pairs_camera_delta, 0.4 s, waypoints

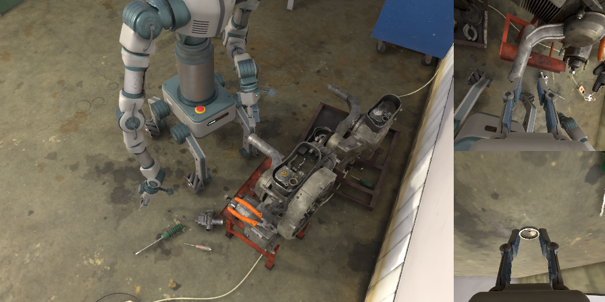R -386 235 1633, -41 57 72, 11 81 -58, 36. L 112 -123 1427, 18 87 47, -42 50 -76, 30. Base. Camera 1575, 0 -58 -81

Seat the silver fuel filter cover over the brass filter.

R: position x=+0 y=+2 z=+1 rotation rx=+0.1 ry=+0.2 rz=-0.1 grip=-6 | L: position x=-1 y=+1 z=-1 rotation rx=+0.2 ry=+0.2 rz=-0.1 | base forward=+0 left=-1 turn_left=+0.0
